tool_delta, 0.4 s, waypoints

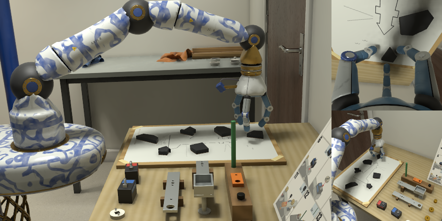R 229 406 1200, -2 100 1, 41 0 91, 53, tips 0 -34 147, 30 17 147, -30 17 147. Base. Camera 454, -1 28 96, 100 5 0

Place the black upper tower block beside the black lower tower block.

R484523519499499501500i500500500m500500500 B500500500
